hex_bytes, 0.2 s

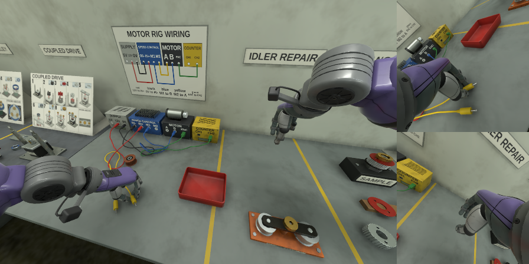R 239 251 322, 0 100 0, 33 0 94, 26, tips 15 26 124, 23 67 125, 6 67 125, -10 40 66. L -217 429 230, 0 100 0, -67 0 -74, 6, tips 14 -34 124, 24 -56 126, 7 -55 125, -10 -40 61. Base. Camera 444, 0 59 80, 100 0 0

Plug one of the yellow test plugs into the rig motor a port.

800800800800800800BA08008008008008008008008008008008008007EE8097418048027BAFFF8008008008008008008008008008007F97EB800800800
